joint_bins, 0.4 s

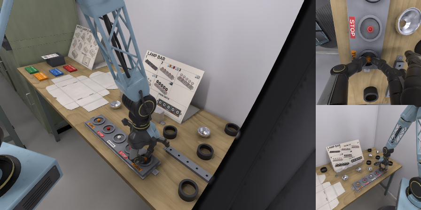R joints 51 25 8 139 -9 13 -10, 384 -303 900, 7 -3 -100, 90 -43 8, 9, tips 0 -16 175, 30 106 170, 0 16 178, -30 106 170. Torso joints 528. Camera -55 -470 1487, 79 22 -58, 30 -95 4

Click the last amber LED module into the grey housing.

127 127 128 123 128 139 128 0 128 129 128 128 129 128 128 128 128 128 130 127 128
